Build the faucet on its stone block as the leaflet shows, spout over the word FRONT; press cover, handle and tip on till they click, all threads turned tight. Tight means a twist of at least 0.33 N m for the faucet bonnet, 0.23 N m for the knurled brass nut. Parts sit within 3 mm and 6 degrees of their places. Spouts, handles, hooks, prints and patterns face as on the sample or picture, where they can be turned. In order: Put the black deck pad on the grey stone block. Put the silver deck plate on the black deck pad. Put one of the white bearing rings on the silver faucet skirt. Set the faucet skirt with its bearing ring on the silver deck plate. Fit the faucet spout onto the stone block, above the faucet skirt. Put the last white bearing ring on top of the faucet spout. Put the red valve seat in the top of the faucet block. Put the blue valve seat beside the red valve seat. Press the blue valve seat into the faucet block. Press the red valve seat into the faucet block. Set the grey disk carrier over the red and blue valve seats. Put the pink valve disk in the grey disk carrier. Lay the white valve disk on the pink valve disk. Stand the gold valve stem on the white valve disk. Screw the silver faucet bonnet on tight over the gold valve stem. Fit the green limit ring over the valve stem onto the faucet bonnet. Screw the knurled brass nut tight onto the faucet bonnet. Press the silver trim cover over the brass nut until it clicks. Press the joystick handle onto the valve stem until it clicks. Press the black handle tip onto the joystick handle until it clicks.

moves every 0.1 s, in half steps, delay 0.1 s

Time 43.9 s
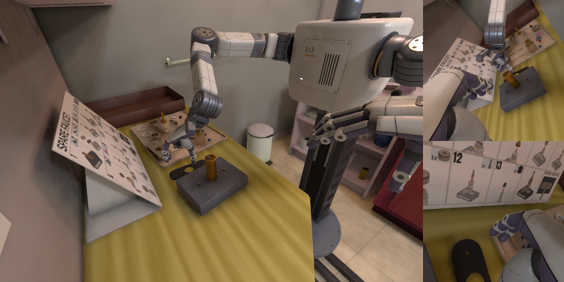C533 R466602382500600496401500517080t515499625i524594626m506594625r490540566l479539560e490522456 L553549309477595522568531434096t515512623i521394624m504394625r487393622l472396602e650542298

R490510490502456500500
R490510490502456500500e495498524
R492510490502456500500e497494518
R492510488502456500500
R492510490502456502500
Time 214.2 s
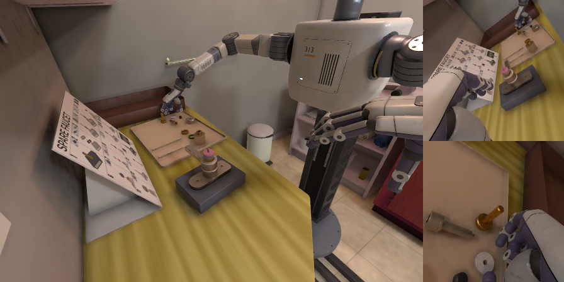C533 R440610494501600499407500464022t517522606i516573608m506544574r490540566l478539560e526533548 L553549309478595522568531434096t515512623i521394624m504394625r487393622l472396602e650542298

hold
hold
R500514502502500500500
R498528502
R500534502
R500526500
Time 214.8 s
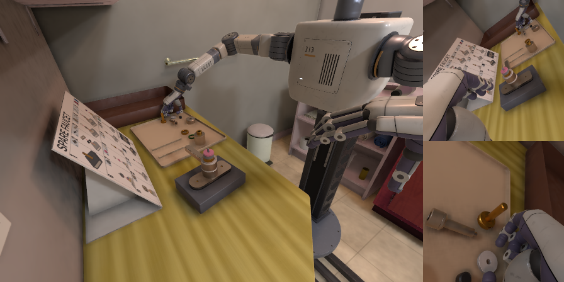C533 R440614494500600500406500465022t517522606i516573608m506544574r490540566l478539560e524533547 L553549309477595522568531434096t515512623i521394624m504394625r487393622l472396602e650542298

hold
R500504500
hold
hold
R500502500t501505501i501495500
R500504500
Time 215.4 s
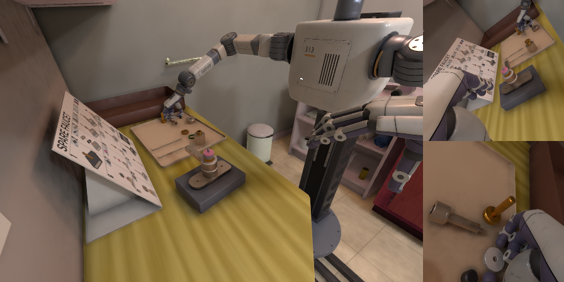C533 R440616494500600500406500465021t517522606i517572608m506544574r490540566l478539560e524533546 L553549309477595522568531434096t515512623i521394624m504394625r487393622l472396602e650542298

Rt500504500i500495500
Ri501495500
Ri501495500
Rt500498499i500499499
Rt500501499i500498499m500500498r500500498l501500498
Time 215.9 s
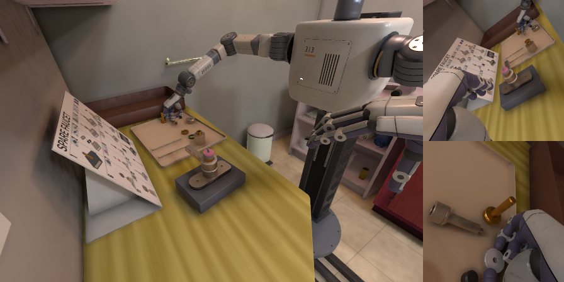C533 R440616494500600500406500465015t517526607i518566608m506544574r490540566l478539560e524533546 L553549309477595522568531434096t515512623i521394624m504394625r487393622l472396602e650542298

Rt501505498i501496498m500500497r500500497
Rm500500497l501500497
Rt501506499i501494499m500500497r500500497
Rm500500497r500500497l501500497
Rm500500497r500500497
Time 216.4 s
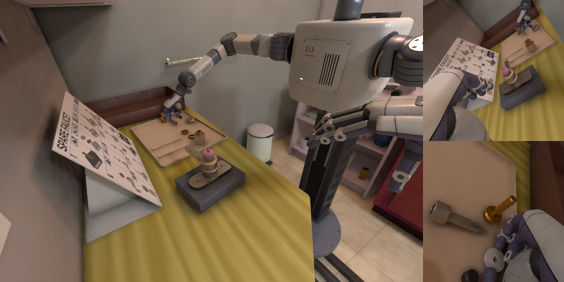C533 R440616494500600500406500465014t517526606i518566607m506544570r490540562l479539556e524533546 L553549309477595522568531434096t515512623i521394624m504394625r487393622l472396602e650542298

Rt501506498m500500497r500500497l500500498
Ri501494498m500500497r500501497l500500498
hold
Rm500500497r500501498l500501498
R500500500
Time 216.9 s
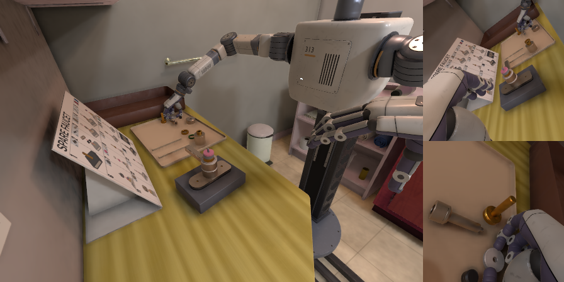C533 R440616494500600500406500465014t517527607i518566608m506544566r490541558l479539553e524533546 L553549309477595522568531434096t515512623i521394624m504394625r487393622l472396602e650542298

R500492500
R500478500m500501499r500501499l500501499
R500450496500496500500
R505430486500490500500
R518428455500480500500r499501499l500501499
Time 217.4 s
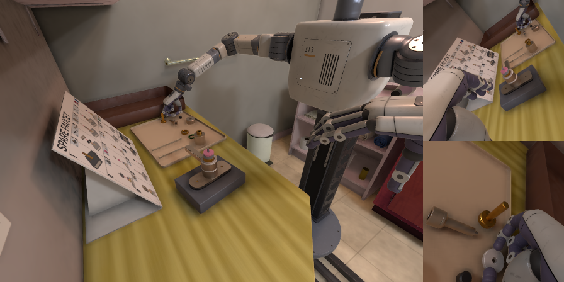C533 R440608493500600500407500462014t518527607i518566608m506545563r490542557l478541551e526533548 L553549309478595522568531434096t515512623i521394624m504394625r487393622l472396602e650542298

R531440425500472500500
R540456398500468498500
R541466388500466498500
R543474388500468498500
R545478388498466500500
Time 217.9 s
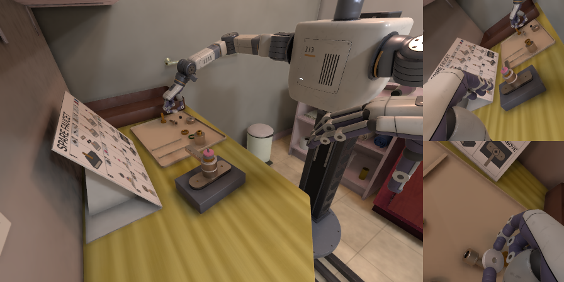C533 R448598474501600501418501443014t518527607i518566608m506545563r489543556l478542551e524532547 L553549309478595522568531434096t515512623i521394624m504394625r487393622l472396602e650542298

R545478388498466500500
R545478388498468498500e454484462 Le502500500
R543476388500468498500
R543474390500468500500
R545476388498466500500
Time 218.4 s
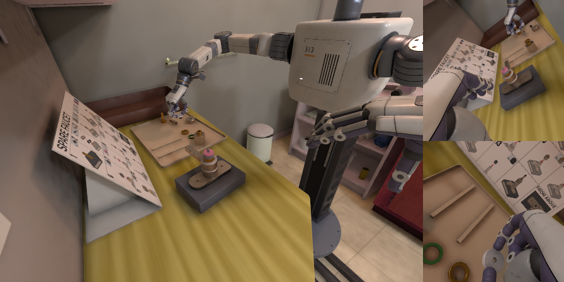C533 R460592445501600500438501421014t518527607i518566608m506545563r489543556l478542551e512529536 L553549309478595522568531434096t515512623i521394624m504394625r487393622l472396602e650542298

R545478388498466498500
R545478390500468498500e447480432
R543476388500468498500e447474422
R545476388500468500500
R545476388498468500500
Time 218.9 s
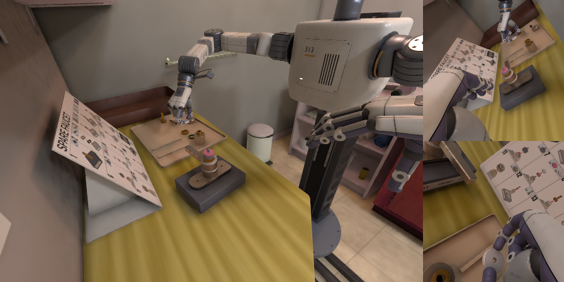C533 R469587421502600500460501409014t518527607i518566608m506545563r489543556l478542551e501525523 L553549309478595522568531434096t515512623i521394624m504394625r487393622l472396602e650542298

R545476390498468500500
R543476388498468498500
R545476388500466498500e466484399
R545478388500466498500e472486397
R545476388500468500500e478488395
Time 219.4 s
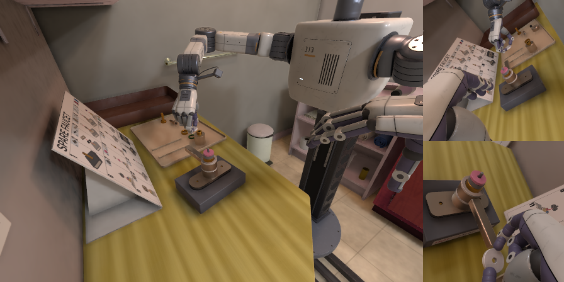C533 R480582394502600501486501401014t518527607i518566608m506545563r489543556l478542551e491522501 L553549309478595522568531434096t515512623i521394624m504394625r487393622l472396602e650542298

R543478390498468500500e484498393
R543478388498468500500e489502390
R544482394498468498500e496508392
R535498416500476498500e500508414
R522514445500484500500e502516442
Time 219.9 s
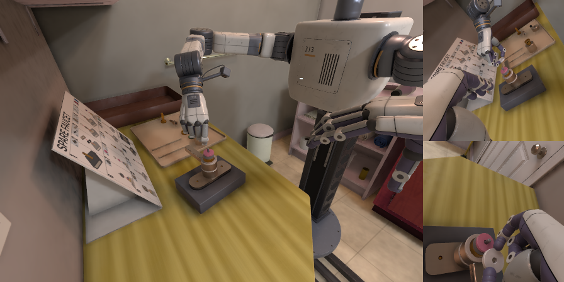C533 R491577368503600501512501401014t518527607i518566608m506545563r489543556l478542551e488521475 L553549309478595522568531434096t515512623i521394624m504394625r487393622l472396602e650542298

R509516476e501512474
hold
R500500500498500500500
hold
hold
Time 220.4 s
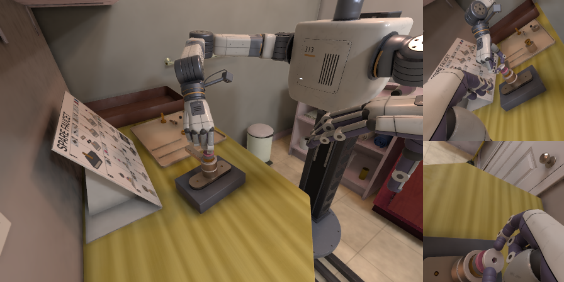C533 R493579363503600501517500401014t518527607i518566608m506545563r489543556l478542551e488523467 L553549309478595522568531434096t515512623i521394624m504394625r487393622l472396602e650542298

R500500500504500502500
R500500498512500503500
R502500496514500505500
R502504498
R502506500
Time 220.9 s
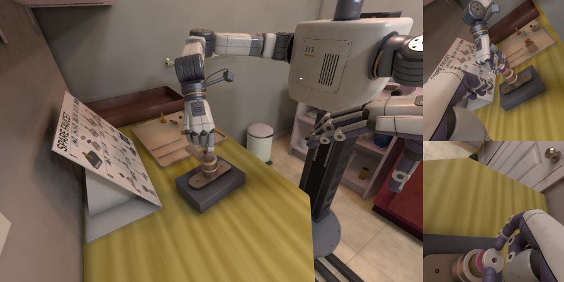C533 R493579363500600507517507402014t518527607i518566608m506545563r489543556l478542551e488521465 L553549309478595522568531434096t515512623i521394624m504394625r487393622l472396602e650542298

R500508502
R500510500
R500510500
R500510498
R500510500
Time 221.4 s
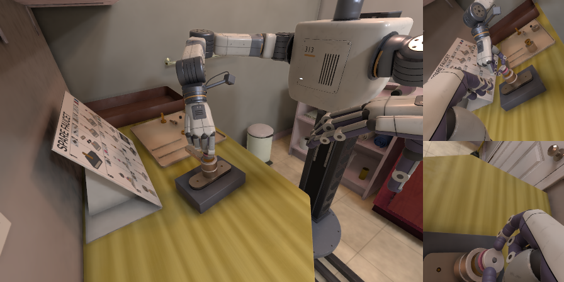C533 R493581363500600508517507402014t518527607i518566608m506545563r489543556l478542551e489522464 L553549309478595522568531434096t515512623i521394624m504394625r487393622l472396602e650542298

R500508500
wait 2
R500500500
hold
Rt501504498i500495498
Rt500501499i500498499
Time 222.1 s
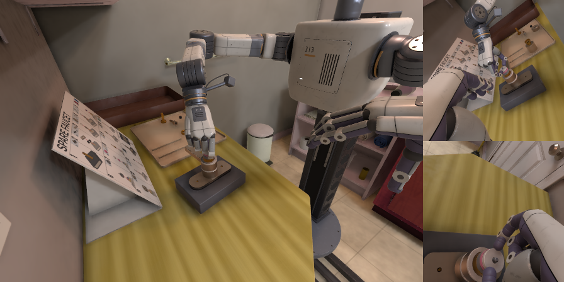C533 R493582363500600508517507402014t518527607i518566608m506545563r489543556l478542551e488523464 L553549309477595522568531434096t515512623i521394624m504394625r487393622l472396602e650542298

Rt500499500i500501500
Rt499496500i500503500
Rt499494501i500505500
Rt499496500i499506500m500499505r500500503l501498504
Ri499504500m500498507r500499504l500499503
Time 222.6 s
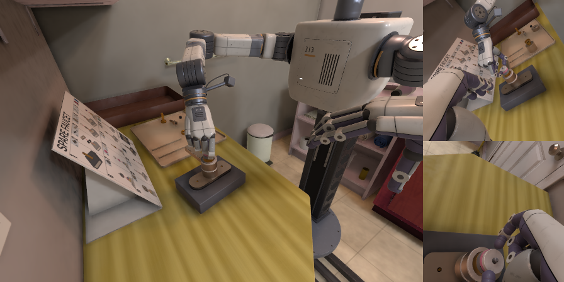C533 R493582363500600508517507402021t517522607i518570608m506545563r489543556l478542551e488523464 L553549309478595522568531434096t515512623i521394624m504394625r487393622l472396602e650542298

Ri499501500m500499507r500498507l501498506
Rm500500506r500499504l500499503
R500498500r500500503l500500503
R500494500r500500502l500500502
R496474504500502500500m500500501
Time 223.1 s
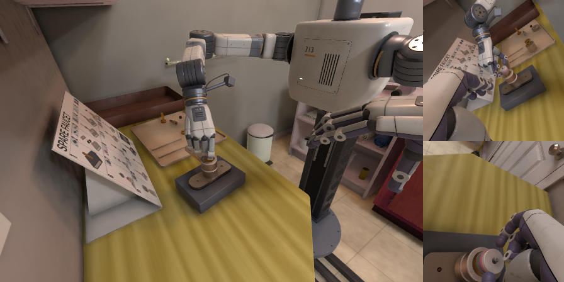C533 R493582363500600508517507402022t517521607i517572608m506543573r490541563l478540557e488523464 L553549309478595522568531434096t515512623i521394624m504394625r487393622l472396602e650542298

R491454516500504500500r500500502
R474458549500510500500l501500501e498472552
R455478584498514500500e495486584
R442502606498516500500r500499501l501500501e498496608
R444510604498516498500
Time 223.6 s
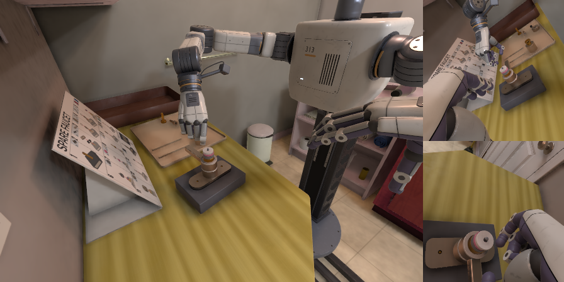C533 R487575373500600507510507401022t517521607i517572608m506543574r490541565l479539559e488519473 L553549309477595522568531434096t515512623i521394624m504394625r487393622l472396602e650542298

R463510570
R485506531500506500500
hold
hold
hold
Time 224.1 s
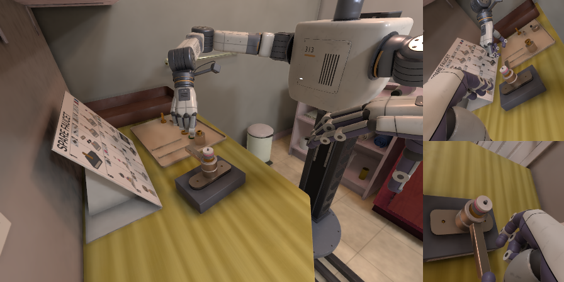C533 R481577385501600506503506400022t517521607i517572608m506543574r490540566l479539559e489520487 L553549309477595522568531434096t515512623i521394624m504394625r487393622l472396602e650542298

Rt500500501i500501502m500500501
Rt500495508i500508510m499501512
Rt501484516i501520517m498514535
Rt501473515i505528513m499537546
Rt498473507m501557535
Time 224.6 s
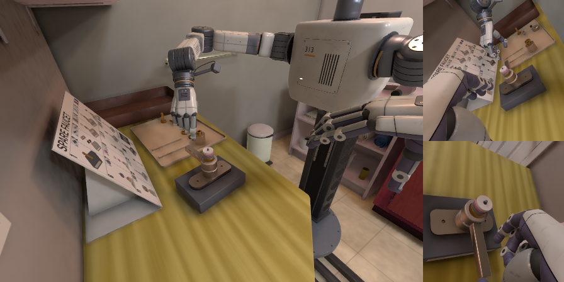C533 R481577385501600506503506400044t518510620i517589623m505549601r490540566l479539559e489520487 L553549309478595522568531434096t515512623i521394624m504394625r487393622l472396602e650542298

Rt498484500i506508500m502546515
Rt498493499i503504499m501528502
Ri502503499
hold
hold
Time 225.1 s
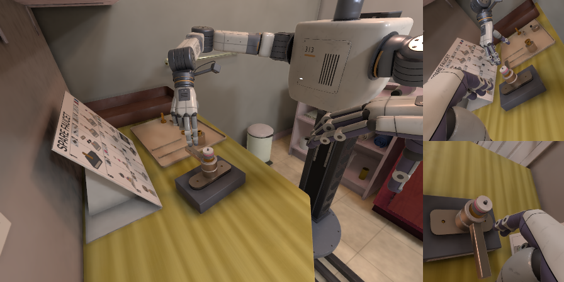C533 R481577385501600506503506400096t515488623i523605624m506606625r490540566l479539559e489520487 L553549309477595522568531434096t515512623i521394624m504394625r487393622l472396602e650542298

R485504525500504500500t500511501i500486501m500488500
R470508553500508500500t500516501i500485501
R452514586498514500500t500514501i500487500m500489500
R444516604498516500500t500512500i500489500m500488500e522512593
R441518615498518500500t499513500i500488500m500488500e528512597
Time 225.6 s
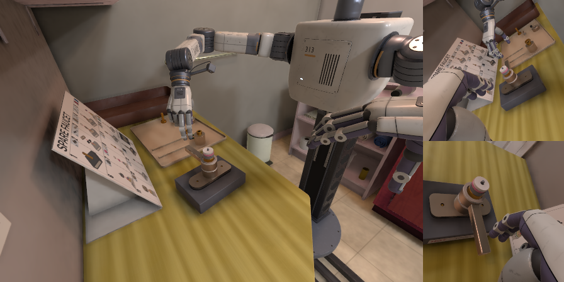C533 R475578396501600505497505400073t516504625i524589625m506593625r490540566l479539559e490522495 L553549309477595522568531434096t515512623i521394624m504394625r487393622l472396602e650542298

R439516615498518500500t500513500i500488500m500488500e532514591
R441516611498518500500t500511500i500488500m500488500e533518583
R439518613498518500500t500509500i500488500m500488500e537516579
R439518615498518500500t500509500i500490500m500488500
R437518615498518500500t500509500m500494500
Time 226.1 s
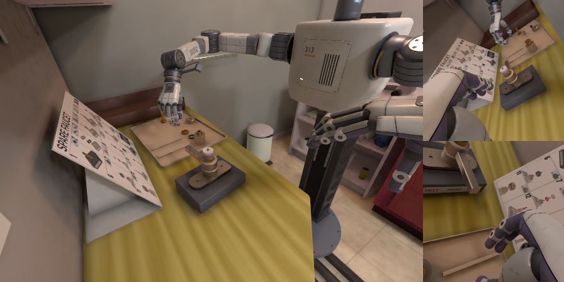C533 R460583423502600503483503402035t515521625i524569626m506573626r490540566l479539559e497525516 L553549309477595522568531434096t515512623i521394624m504394625r487393622l472396602e650542298

R439518615500518502500t500503500i500497500m500494500
R439518613500518502500m500499500
R441518613500518502500t500504499i500497499m500496499r500500499l500500499e534510545
R439518613498518500500t500501500i500499500m500499500r501500500l500499500e530508537
R439518613498518500500t500504499i500498500m500497499e527504531
